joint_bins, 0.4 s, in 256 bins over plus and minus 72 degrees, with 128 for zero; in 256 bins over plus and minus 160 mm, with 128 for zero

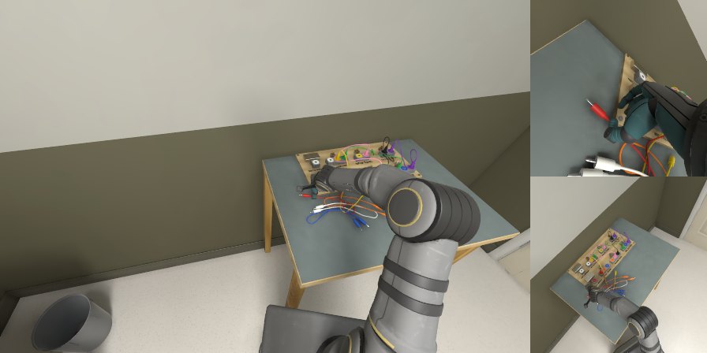R joints 18 37 30 101 112 -18 -120, 579 70 21, 0 0 -100, 100 5 0, 13, tips 14 21 91, 14 56 91, 5 37 62. Torso joints 540. Base. Camera 20 171 654, 69 10 -71, 15 -99 0

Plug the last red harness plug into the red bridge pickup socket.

119 130 120 128 117 130 144 35 128 128 128 128 130 128 129 128 129 128 128 128 128
